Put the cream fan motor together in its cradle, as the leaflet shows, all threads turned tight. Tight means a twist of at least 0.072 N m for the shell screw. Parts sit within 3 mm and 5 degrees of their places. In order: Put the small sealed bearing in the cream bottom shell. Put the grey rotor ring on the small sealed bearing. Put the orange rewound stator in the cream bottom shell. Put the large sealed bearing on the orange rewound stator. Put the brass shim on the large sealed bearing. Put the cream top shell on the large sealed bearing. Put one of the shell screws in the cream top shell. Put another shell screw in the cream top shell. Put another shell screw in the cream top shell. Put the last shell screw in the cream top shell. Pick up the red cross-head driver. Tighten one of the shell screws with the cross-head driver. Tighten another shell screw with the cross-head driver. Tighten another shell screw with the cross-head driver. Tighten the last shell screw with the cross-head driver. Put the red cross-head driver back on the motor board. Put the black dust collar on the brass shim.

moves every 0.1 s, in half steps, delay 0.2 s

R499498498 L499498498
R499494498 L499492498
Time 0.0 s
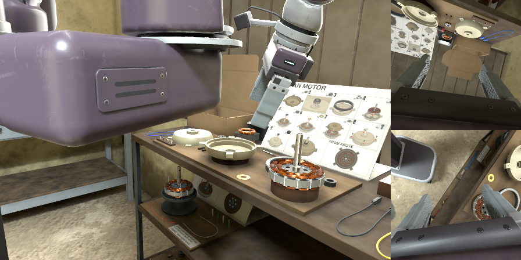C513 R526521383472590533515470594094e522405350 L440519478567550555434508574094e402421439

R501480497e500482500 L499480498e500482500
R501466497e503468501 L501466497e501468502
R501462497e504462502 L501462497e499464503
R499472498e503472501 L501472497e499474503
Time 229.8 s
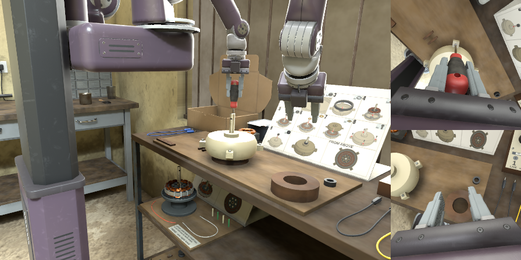C513 R565532426530577557588500453046e545419392 L535531513500600499598500483032e491422497

L498492501502494499500
L497492502502454499500
L496494500502408499500
L493498500500386500500
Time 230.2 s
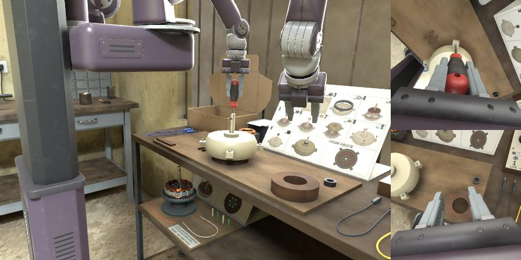C513 R565532426530577557588500453046e545419392 L535530513500600500599500488032e491421497

L493498500500382500500
L495498499500382500500
L496498498500380500500
L496498498500382500500
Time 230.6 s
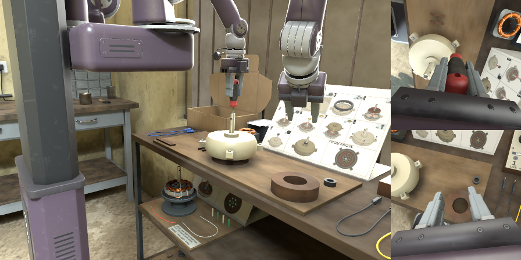C513 R565532426530577557588500453046e545419392 L535530513500600500583500556032e490420497

L496498498500382500500
L496498498500382500500
L496498498500382500500
L496498498500384500500
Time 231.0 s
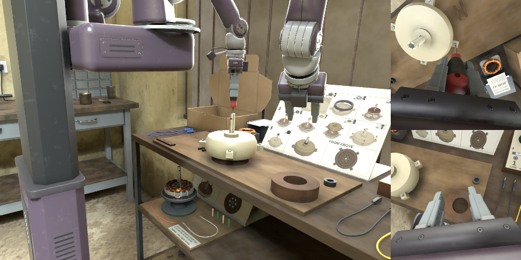C513 R565532426530577557588500453046e545419392 L534530512500600501497499600032e490420496

L498498497500382500500
L499498498500382500500
L500498500500382500500
L500498500500382500500
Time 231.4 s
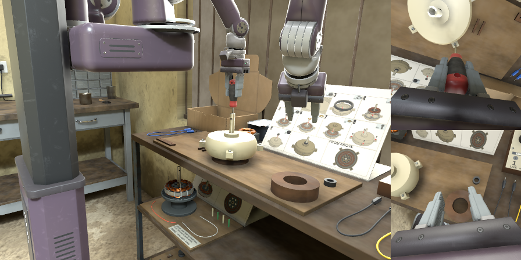C513 R565532426530577557588500453046e545419392 L535530512499600501421499562032e490420496

L500498500500380500500
L500498500502382499500
L500498500502382499500
L498498501502382499500
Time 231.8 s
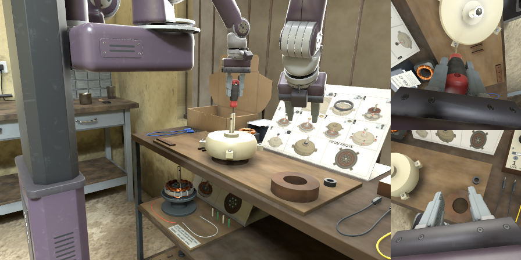C513 R565532426530577557588500453046e545419392 L535530512499600500401499489032e491421496

L499498503500382500500
L499498503500382500500
L499498503502392499500
L498502501502432499500
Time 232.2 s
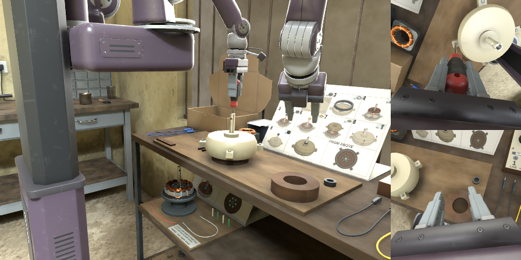C513 R565532426530577557588500453046e545419392 L536530512499600500446499416032e491421496

L497508499500482500500
L497506499500544500500
L495504499500594500500
L495504499499614498500
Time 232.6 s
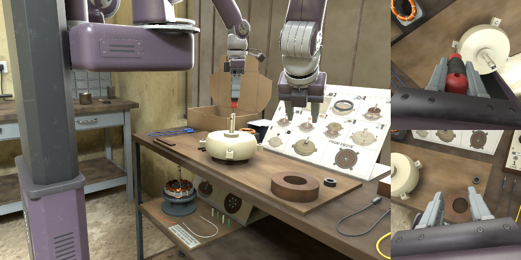C513 R565532426530577557588500453046e545419392 L536531512499600500489500401032e491422496

L493504500500620500500
L493504500500622500500
L494504501500620500500
L494504501500620500500
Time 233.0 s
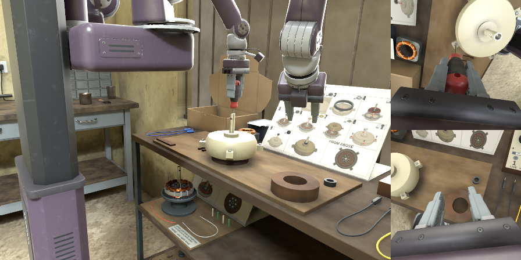C513 R565532426530577557588500453046e545419392 L536531512500600500426500433032e491422496

L494504501500620500500
L494504501502622499500
L493504504502622499500
L495504503502622499500
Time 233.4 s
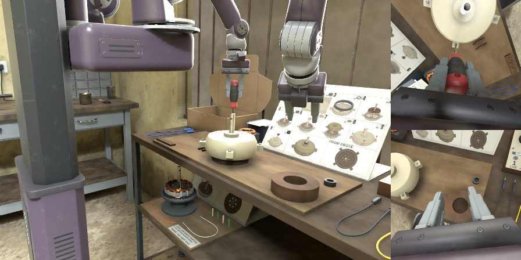C513 R565532426530577557588500453046e545419392 L535531512500600500403500525032e491421496

L496504505503620501500
L496504505503620501500
L496504505502620499500
L496504505502620499500
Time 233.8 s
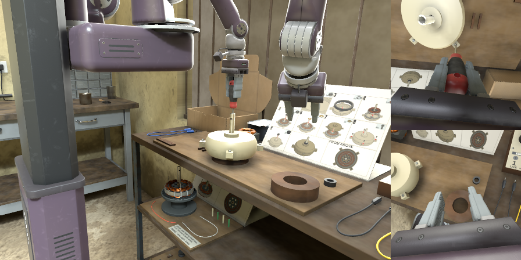C513 R565532426530577557588500453046e545419392 L534531512500600500458500591032e491421496

L499504505502620499500
L500504504502620499500
L500504504502620499500
L499504503502622499500
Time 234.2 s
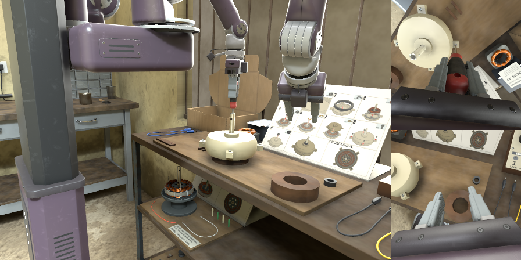C513 R565532426530577557588500453046e545419392 L534531513500600499543501590032e491421497

L499506503501622497500
L499506503501620497500
L500506500501612497500
L500506500501572497500
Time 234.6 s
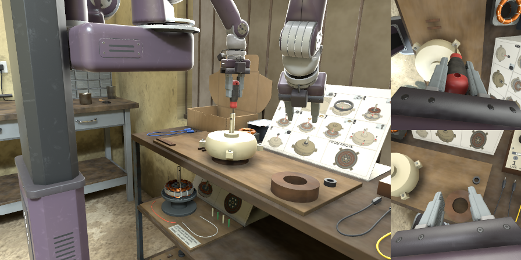C513 R565532426530577557588500453046e545419392 L535531513500600499597501524032e491422497

L498504501501528497500
hold
hold
L498498501
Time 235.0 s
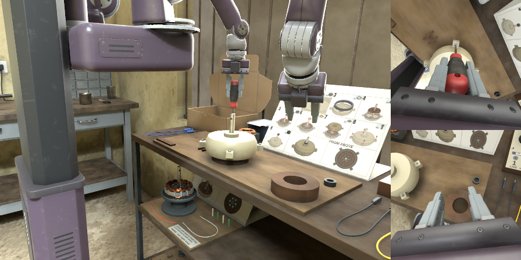C513 R565532426530577557588500453046e545419392 L535531513500600499598500482032e491422497

L498494501502492499500
L498492501502452499500
L496494500502408499500
L493496500502386499500
L493498500500382500500
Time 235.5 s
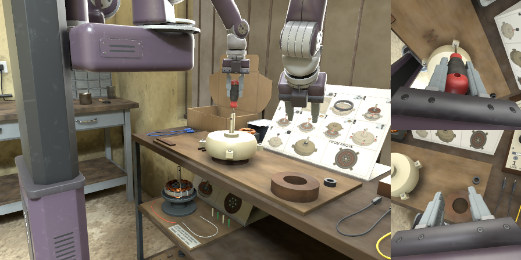C513 R565532426530577557588500453046e545419392 L535531513500600499599500488032e491421497

L495498499500380500500
L495498499500382500500
L496498498500382500500
L496498498498382501500
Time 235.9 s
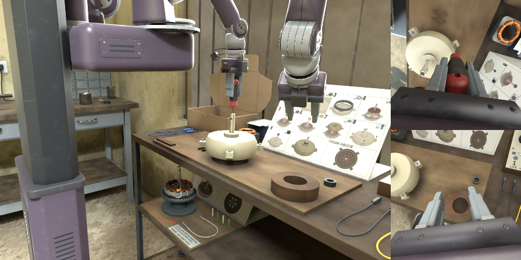C513 R565532426530577557588500453046e545419392 L535530513501600501567499574032e490420497

L496498498498382501500
L496498498500382500500
L498498497500382500500
L499498498500380500500
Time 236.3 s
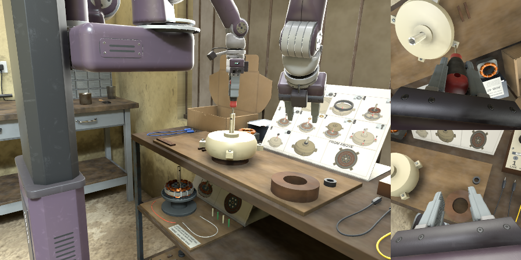C513 R565532426530577557588500453046e545419392 L534530512500600500486500599032e490420496

L499498498500382500500
L499498498500384500500
L499498498502382499500
L500498500502380499500
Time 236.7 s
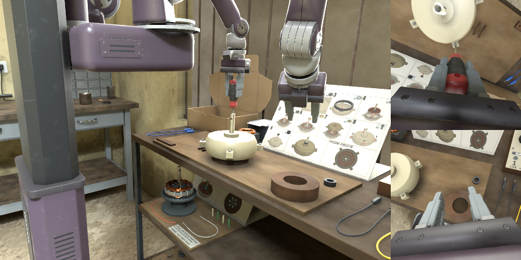C513 R565532426530577557588500453046e545419392 L535530512499600500415499553032e490421496

L500498500500382500500
L499498503500380500500
L499498503500382500500
L499498503500382500500
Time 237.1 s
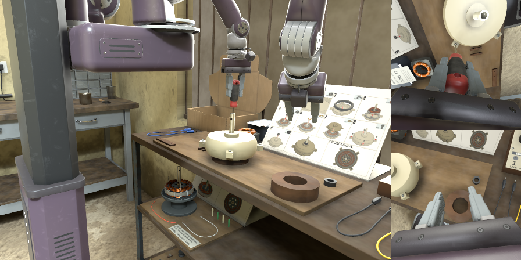C513 R565532426530577557588500453046e545419392 L535530512499600500405499468032e491421496

L498498501502380499500
L498498501502390499500
L498504501500430500500
L498508501500484500500
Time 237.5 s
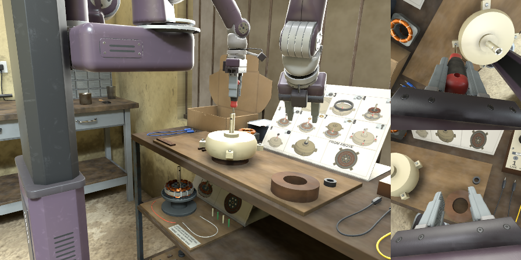C513 R565532426530577557588500453046e545419392 L536530512500600500465500406032e491421496

L496506500500546500500
L495504499500592500500
L495504499500616500500
L495504499500620500500
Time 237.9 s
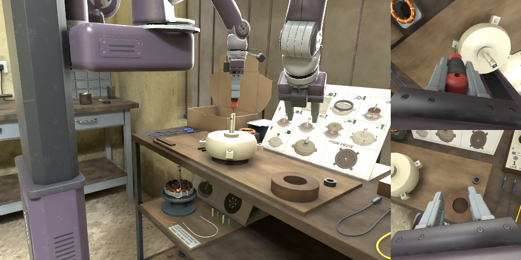C513 R565532426530577557588500453046e545419392 L536531512500600500481500402032e491422496

L493504500500620500500
L493504500500620500500
L494506501500620500500
L494506501500620500500
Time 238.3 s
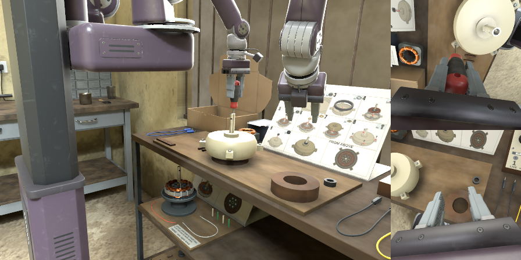C513 R565532426530577557588500453046e545419392 L535531512500600500413500450032e491422496

L493506504500622500500
L493506504502620499500
L495506503502620499500
L495506503503622501500
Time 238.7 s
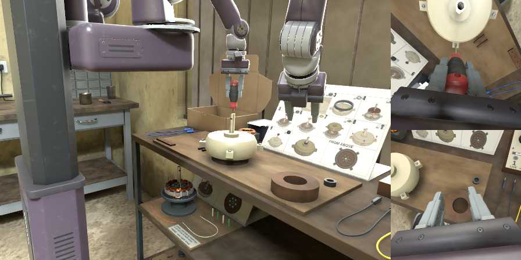C513 R564532426530577557588500453046e545419392 L535531512500600500403500525032e491421496

L496506505502620499500
L496506505502622499500
L498506504502620499500
L498506504502620499500
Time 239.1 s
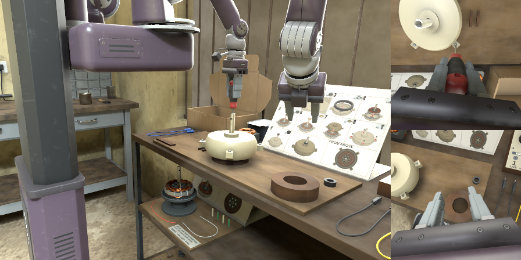C513 R565532426530577557588500453046e545419392 L534531512500600500468500595032e491421497

L498506504502620499500
L499506503502620499500
L499506503501622497500
L499506503501622497500
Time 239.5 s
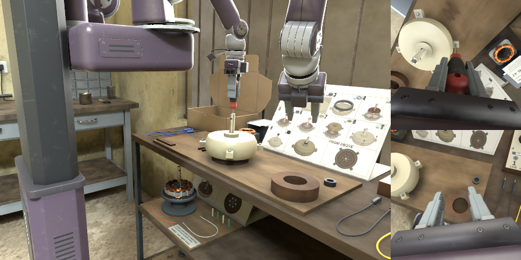C513 R565532426530577557588500453046e545419392 L535531513500600499552501585032e491421497

L499506503501622497500
L501506502501614497500
L500506500501572497500
hold
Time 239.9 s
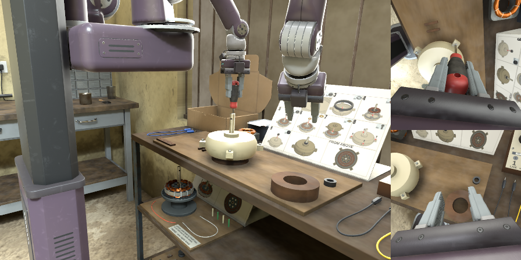C513 R565532426530577557588500453046e545419392 L535531513500600499599500513032e491422497

hold
hold
L498500501
L498494501502494499500
L497492502502452499500
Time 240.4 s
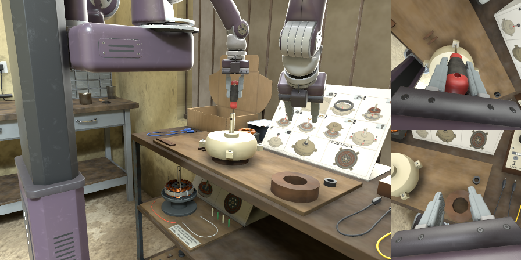C513 R565532426530577557588500453046e545419392 L535531513500600499598500482032e491422497

L496494500502408499500
L493496500502388499500
L493498500500382500500
L496498500500382500500
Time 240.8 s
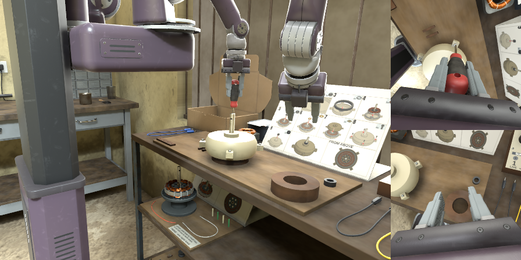C513 R565532426530577557588500453046e545419392 L535531513500600500599500517032e490421497

L497500499500382500500
L496498498500382500500
L495498496500382500500
L495498496500382500500
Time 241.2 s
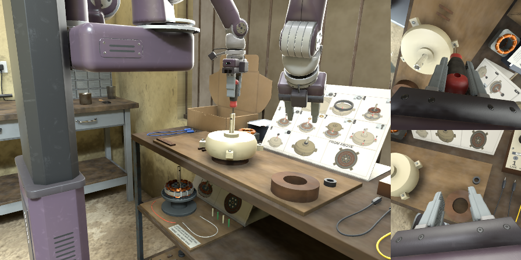C513 R565532426530577557588500453046e545419392 L535531513500600501550499587032e490421497

L496498498500382500500
L497498499500382500500
L499498498500382500500
L499498498499382498500
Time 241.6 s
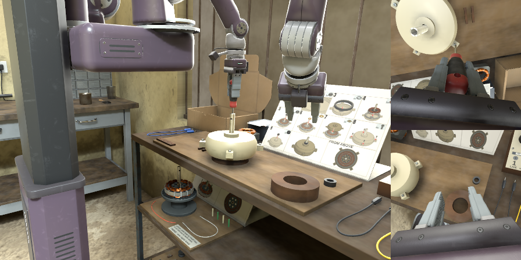C513 R565532426530577557588500453046e545419392 L534531512500600501476499597032e490420496

L499498498499380498500
L499498498500382500500
L500498500500382500500
L500498500500382500500
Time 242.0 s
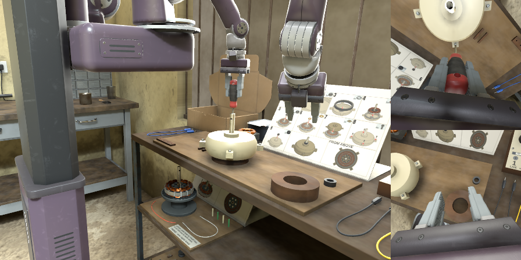C513 R565532426530577557588500453046e545419392 L535531512500600500410500543032e490421496

L500498500500382500500
L500498500500382500500
L499498503502382499500
L498498504503380501500
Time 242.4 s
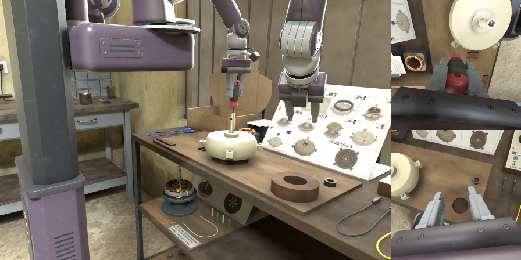C513 R565532426530577557588500453046e545419392 L535531512499600500415499448032e491421496

L498500504500388500500
L498504501500432500500
L498508501500482500500
L497506499500544500500
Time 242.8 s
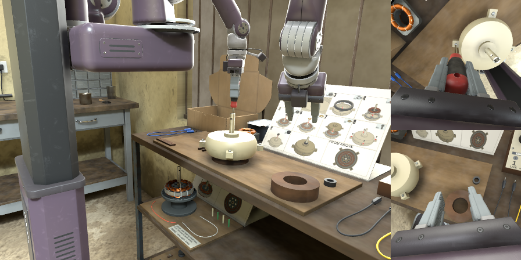C513 R565532426530577557588500453046e545419392 L536531512500600500484500401032e491421496

L496506498500594500500
L495506499500616500500
L495506499499620498500
L493506500499620498500
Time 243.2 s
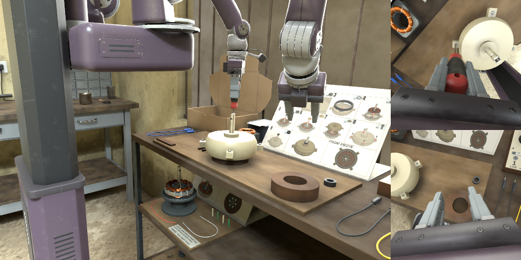C513 R564532425530577557588500453046e545419392 L536531512499600500462500408032e492422496

L493506500500622500500
L494506501500620500500
L494506501500620500500
L492506502500622500500
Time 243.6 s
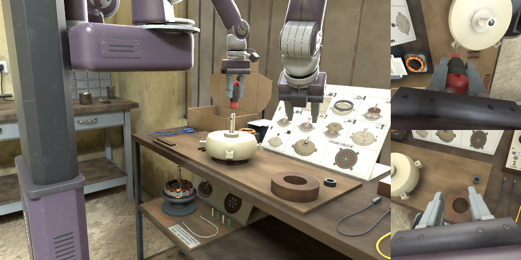C513 R565532426530577557588500453046e545419392 L535531512500600500404500470032e491422496

L493506504500622500500
L493506504500620500500
L495506503502620499500
L495506503502622499500
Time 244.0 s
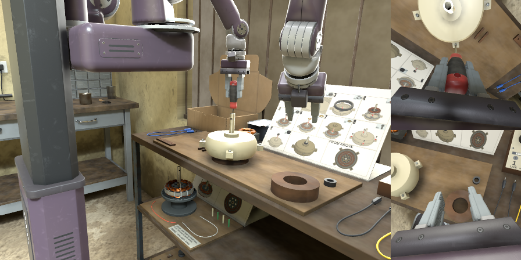C513 R565532426530577557588500453046e545419392 L535531512500600500416500555032e491421496

L496506505502622499500
L498506504502620499500
L498506504502620499500
L498506504502620499500
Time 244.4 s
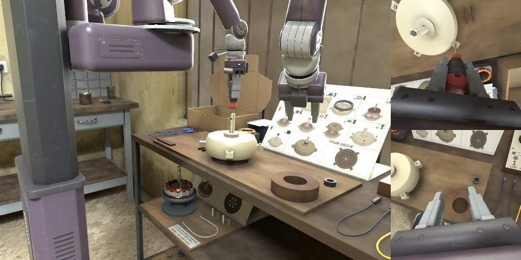C513 R565532426530577557588500453046e545419392 L534531512500600499489501599032e491421497

L498506504502620499500
L499506503502622499500
L499506503501622497500
L499506503501622497500
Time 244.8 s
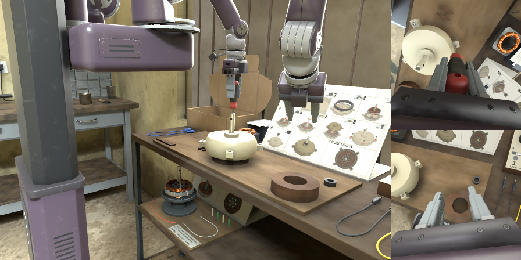C513 R565532426530577557588500453046e545419392 L535531513500600499561501579032e491422497

L501506502501612497500
L500506500502572499500
L498506501502528499500
hold
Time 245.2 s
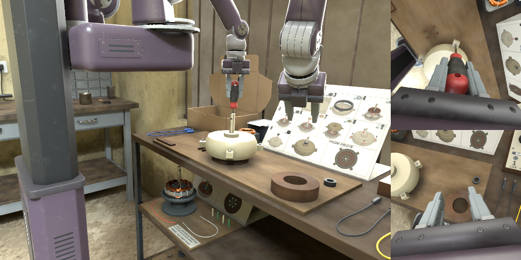C513 R565532426530577557588500453046e545419392 L535531513500600499600500494032e491422497

L497506502501502497500
hold
hold
L498500501
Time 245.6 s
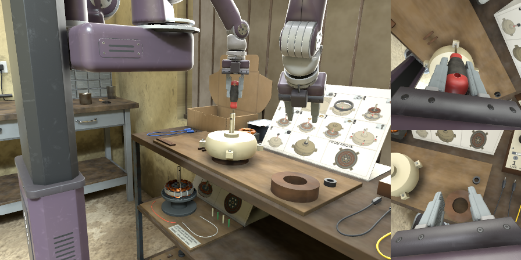C513 R565532426530577557588500453046e545419392 L535531513500600499598500482032e491422497

L498496501502494499500
L497494502502452499500
L496494500502408499500
L496494500502386499500
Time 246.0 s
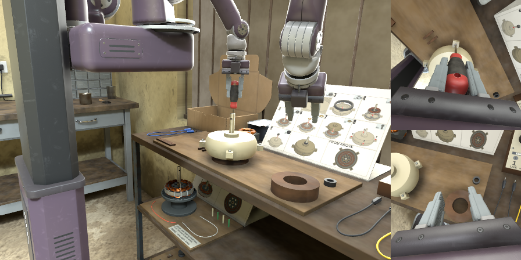C513 R565532426530577557588500453046e545419392 L535531513500600499599500488032e491422497

L493498500502384499500
L495500499500380500500
L495500499500380500500
L497498499500380500500
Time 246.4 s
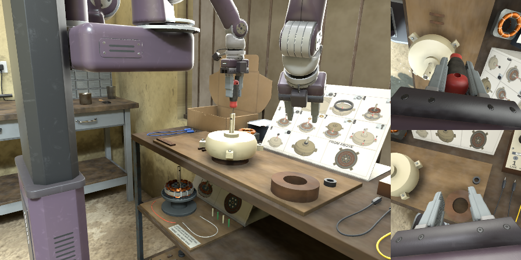C513 R565532426530577557588500453046e545419392 L535531513501600501583499556032e490421497

L497498499500382500500
L496498498500382500500
L496498498502382499500
L498498497502380499500
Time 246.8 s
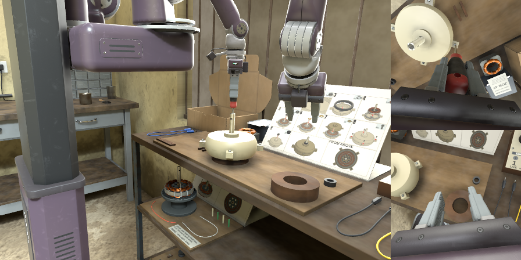C513 R565532426530577557588500453046e545419392 L534531512500600500498500600032e490421496

L499498498500380500500
L499500498499382498500
L500500500499382498500
L498498501500382500500
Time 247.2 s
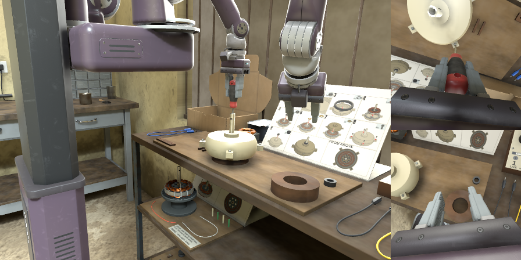C513 R565532426530577557588500453046e545419392 L535531512499600501421499561032e491421496

L498498501500382500500
L499498498500380500500
L500498500500382500500
L499498503500382500500
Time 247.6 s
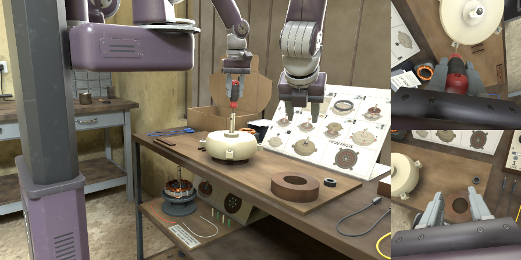C513 R565532426530577557588500453046e545419392 L535531512500600500402500478032e491421496

L499498503502382499500
L499498503502382499500
L498500501500390500500
L498504501500430500500
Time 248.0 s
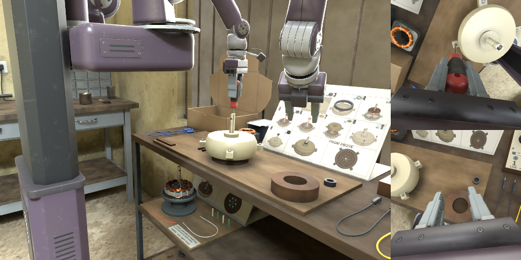C513 R565532426530577557588500453046e545419392 L536531512500600500446500416032e491421496

L498508501
L497506499500496500500
hold
hold
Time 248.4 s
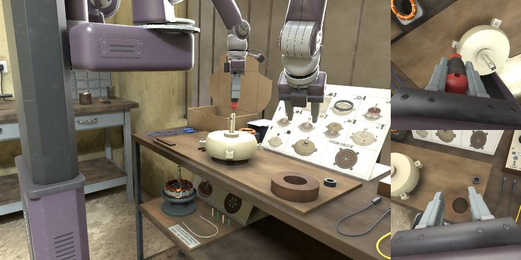C513 R565532426530577557588500453046e545419392 L536531512500600500495500400032e491422497

hold
L496506500500550500500
L495506499500600500500
L495506499500622500500
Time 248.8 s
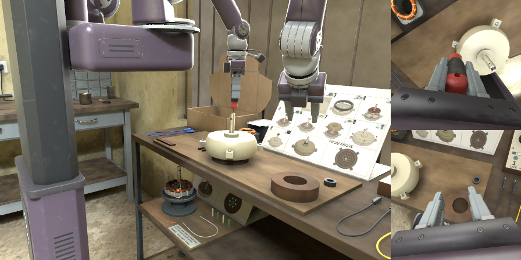C513 R565532426530577557588500453046e545419392 L536531512500600500492500400032e491422496

L493506500500622500500
L493506500500622500500
L494506501500622500500
L494506501500622500500
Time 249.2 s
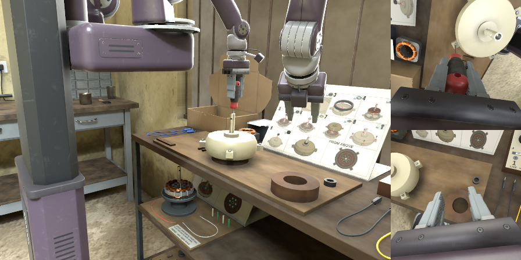C513 R565532425530577557588500453046e545419392 L536531512500600500426500433032e491422496

L492506502500620500500
L492506502502622499500
L493506504502622499500
L496506505502624499500
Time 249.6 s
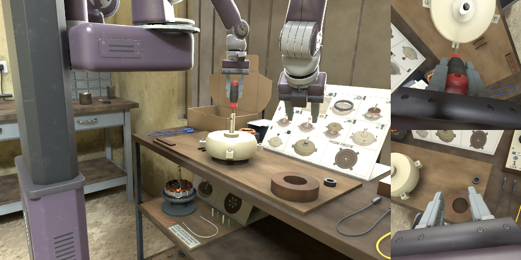C513 R565532426530577557588500453046e545419392 L535531512500600500403500526032e491422496

L496506505502620499500
L496506505502606499500
L498506504502588499500
L498506504502572499500
